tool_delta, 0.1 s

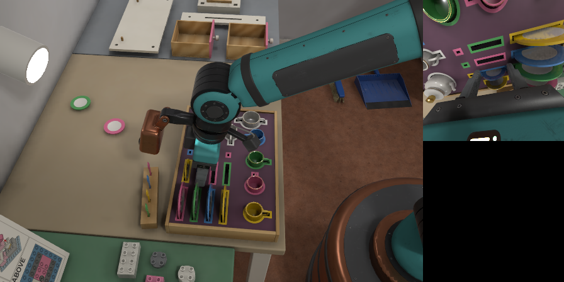R -22 687 499, -14 99 1, -9 0 -100, 58. Camera 731, 0 77 64, 100 0 0

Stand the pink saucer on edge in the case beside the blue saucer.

R498499493500500500508
